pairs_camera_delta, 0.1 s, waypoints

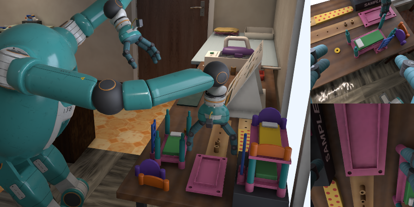R 171 134 1011, 1 92 39, -96 -9 25, 115, tips 0 -67 146, 12 65 147, -12 65 147. L -36 -152 1195, 51 84 -16, -67 28 -69, 99, tips 0 59 146, 12 -58 146, -12 -58 147. Base. Camera 599, -1 -93 -37

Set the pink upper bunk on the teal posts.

R: position x=+0 y=+2 z=+3 rotation rx=-0.6 ry=+0.4 rz=+0.7 grip=+1 thumb thumb_x=+0 thumb_y=+0 thumb_z=+0 index index_x=+0 index_y=+1 index_z=+0 middle middle_x=+0 middle_y=+1 middle_z=+0 | L: position x=+0 y=+0 z=+0 rotation rx=-0.1 ry=+0.9 rz=-0.1 grip=+1 thumb thumb_x=+0 thumb_y=+0 thumb_z=+0 index index_x=+0 index_y=+0 index_z=+0 middle middle_x=+0 middle_y=+0 middle_z=+0 | base forward=+0 left=-1 turn_left=+0.0
